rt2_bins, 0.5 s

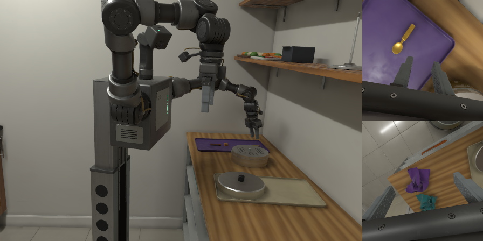R 377 -399 465, 0 0 -100, 0 100 0, 110. L 584 603 97, 22 17 -96, 63 -78 1, 36. Base. Camera 468 -1245 624, -19 95 -24, 98 21 5

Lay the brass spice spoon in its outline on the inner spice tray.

0 128 128 128 128 128 128 0 135 175 101 126 130 62 171 128 128 128
